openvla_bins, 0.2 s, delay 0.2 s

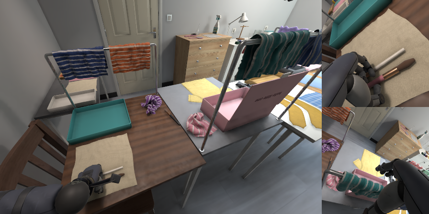R 325 -240 261, 0 77 64, -16 -63 76, 96, tips 15 -12 123, 21 106 124, 4 106 125, -13 107 122, -28 104 102. L -248 314 523, 0 77 64, 37 60 -71, 10, tips 18 -28 107, 18 -61 105, 7 -45 64, -10 -43 57, -21 -41 53. Base. Head -9 40. Camera 1358, 0 -77 -64

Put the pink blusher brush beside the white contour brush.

128 128 128 128 128 128 255 128 128 128 128 128 128 128 128 128 128 128 128 128 128 128 128 123 124 128 128 128 32 128 128 128 128 128 128 128 128 128 128 128 128 128 128 128 128 128 128 128 128
